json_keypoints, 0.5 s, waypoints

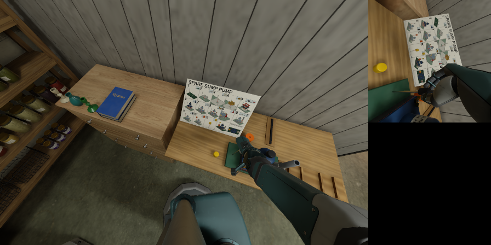R 263 378 1027, 42 2 -91, -3 100 1, 11, tips 15 34 124, 24 61 125, 7 60 125. Base. Head 83 62. Camera -52 237 1635, 6 47 -88, 99 -12 0
{"arm": {"points": [212.5, 376.0, 1135.6, 263.3, 362.7, 1026.7, 262.3, 393.9, 1026.8], "thumb": [15.3, 33.8, 124.2], "index": [23.8, 60.5, 125.2], "middle": [6.8, 59.6, 125.0]}, "base": [0.0, 0.0, 0.000], "head": [1.451, 1.081]}

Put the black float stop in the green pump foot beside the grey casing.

{"arm": {"points": [212.6, 375.1, 1044.4, 263.4, 367.5, 935.5, 262.7, 387.5, 935.6], "thumb": [15.6, 40.2, 122.8], "index": [23.6, 56.5, 124.1], "middle": [6.3, 55.6, 123.9]}}
